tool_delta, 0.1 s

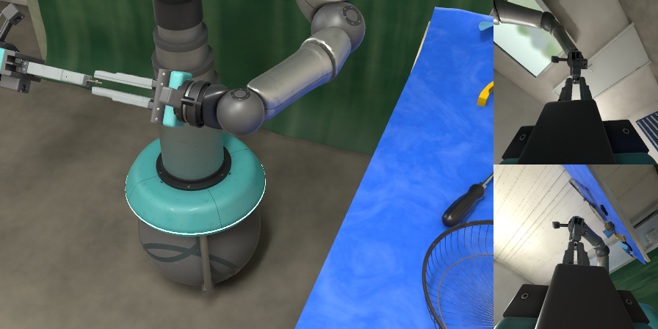R -270 614 857, 93 0 -36, 27 67 69, 6. L -235 613 845, -94 1 35, -20 81 -55, 13. Camera 823, -1 68 73, 100 2 0

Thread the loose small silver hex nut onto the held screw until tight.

R500500500500500500494 L500500500500500500487
